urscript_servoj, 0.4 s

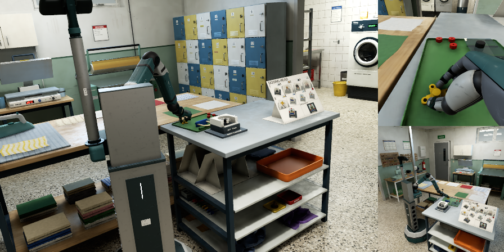R joints 47 44 112 -27 54, 512 -428 23, 63 4 -77, 6 -100 0, 12, tips 15 28 125, 15 66 126, 7 44 74. Torso joints 641. Base. Camera -1511 136 624, 92 -27 -29, -31 -95 -8
servoj([0.8159, 0.7667, 1.9503, -0.4792, 0.9355])
rq_move(223)
set_thumb([0.015, 0.028, 0.125])
set_index([0.015, 0.066, 0.126])
set_middle([0.007, 0.044, 0.074])
set_torso([0.641])
set_base([0.000, 0.000, 0.0000])

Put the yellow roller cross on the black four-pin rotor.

rq_move(248)
set_thumb([0.015, 0.034, 0.125])
set_index([0.016, 0.058, 0.126])
set_middle([0.007, 0.044, 0.073])
set_base([0.000, 0.000, 0.0003])
